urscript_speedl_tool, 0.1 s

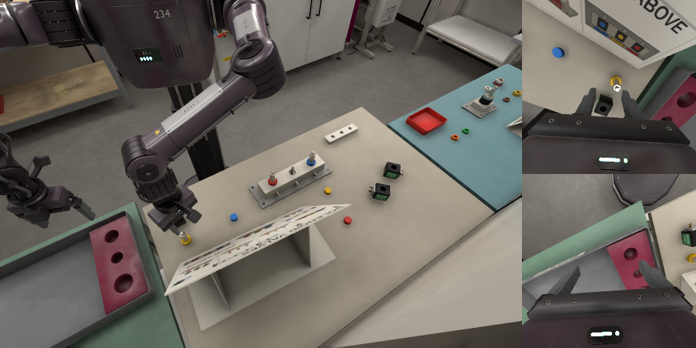R -531 618 301, 0 100 0, 98 0 18, 110. L -231 664 308, 0 100 1, -64 1 -77, 47. Base. Camera 1620, -2 81 58, 100 2 0

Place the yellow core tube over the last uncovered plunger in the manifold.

speedl(in_tool([0.000, 0.000, 0.000, 0.00, 0.00, 0.00]), a=5) # right
rq_move(0) # right
speedl(in_tool([-0.019, 0.051, 0.027, 0.01, 0.02, -0.28]), a=5) # left
rq_move(146) # left
set_base([0.000, 0.000, 0.00])
